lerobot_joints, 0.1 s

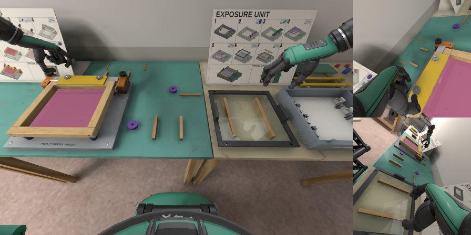R joints 83 77 -66 93 119 -79 -60, 480 -337 159, 0 0 -100, 26 96 0, 63, tips 15 8 124, 24 86 126, 6 86 126, -10 40 66, -21 39 59. L joints 93 39 -56 15 88 -87 -54, 610 477 115, -24 -7 -97, -84 52 17, 21, tips 17 -22 107, 17 -72 107, 6 -44 74, -10 -40 66, -21 -39 59. Torso joints 223. Base. Head 0 46. Camera 143 0 442, 58 0 -82, 0 -100 0
{"right_j1.pos": 83.1, "right_j2.pos": 76.8, "right_j3.pos": -66.3, "right_j4.pos": 93.0, "right_j5.pos": 118.8, "right_j6.pos": -79.4, "right_j7.pos": -60.1, "right_grip.pos": 66, "right_thumb_x.pos": 14.9, "right_thumb_y.pos": 7.9, "right_thumb_z.pos": 124.4, "right_index_x.pos": 23.7, "right_index_y.pos": 86.0, "right_index_z.pos": 125.7, "right_middle_x.pos": 6.0, "right_middle_y.pos": 85.7, "right_middle_z.pos": 125.8, "right_ring_x.pos": -10.0, "right_ring_y.pos": 40.0, "right_ring_z.pos": 66.0, "right_little_x.pos": -21.2, "right_little_y.pos": 39.2, "right_little_z.pos": 59.3, "left_j1.pos": 93.4, "left_j2.pos": 39.5, "left_j3.pos": -56.4, "left_j4.pos": 15.3, "left_j5.pos": 87.5, "left_j6.pos": -86.6, "left_j7.pos": -53.7, "left_grip.pos": 22, "left_thumb_x.pos": 17.1, "left_thumb_y.pos": -21.8, "left_thumb_z.pos": 106.9, "left_index_x.pos": 16.9, "left_index_y.pos": -72.4, "left_index_z.pos": 107.5, "left_middle_x.pos": 6.3, "left_middle_y.pos": -43.5, "left_middle_z.pos": 74.1, "left_ring_x.pos": -9.7, "left_ring_y.pos": -40.1, "left_ring_z.pos": 66.0, "left_little_x.pos": -21.2, "left_little_y.pos": -39.4, "left_little_z.pos": 59.3, "t1.pos": 222.6, "forward.pos": 0.0, "left.pos": 0.0, "turn_left.pos": 0.0, "pan.pos": 0.1, "tilt.pos": 46.3}

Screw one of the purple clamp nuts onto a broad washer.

{"right_j1.pos": 83.1, "right_j2.pos": 76.8, "right_j3.pos": -66.3, "right_j4.pos": 93.0, "right_j5.pos": 118.8, "right_j6.pos": -79.4, "right_j7.pos": -60.1, "right_grip.pos": 66, "right_thumb_x.pos": 15.0, "right_thumb_y.pos": 8.3, "right_thumb_z.pos": 124.4, "right_index_x.pos": 23.7, "right_index_y.pos": 86.1, "right_index_z.pos": 125.7, "right_middle_x.pos": 6.0, "right_middle_y.pos": 86.0, "right_middle_z.pos": 126.0, "right_ring_x.pos": -10.0, "right_ring_y.pos": 40.0, "right_ring_z.pos": 66.1, "right_little_x.pos": -20.9, "right_little_y.pos": 39.3, "right_little_z.pos": 59.3, "left_j1.pos": 94.1, "left_j2.pos": 38.6, "left_j3.pos": -56.5, "left_j4.pos": 13.5, "left_j5.pos": 87.2, "left_j6.pos": -86.7, "left_j7.pos": -54.3, "left_grip.pos": 22, "left_thumb_x.pos": 17.1, "left_thumb_y.pos": -21.7, "left_thumb_z.pos": 106.9, "left_index_x.pos": 17.0, "left_index_y.pos": -72.3, "left_index_z.pos": 107.4, "left_middle_x.pos": 6.3, "left_middle_y.pos": -43.6, "left_middle_z.pos": 74.0, "left_ring_x.pos": -9.7, "left_ring_y.pos": -40.1, "left_ring_z.pos": 65.3, "left_little_x.pos": -21.1, "left_little_y.pos": -39.8, "left_little_z.pos": 59.3, "t1.pos": 222.6, "forward.pos": 0.0, "left.pos": 0.1, "turn_left.pos": 0.0, "pan.pos": 0.1, "tilt.pos": 46.2}
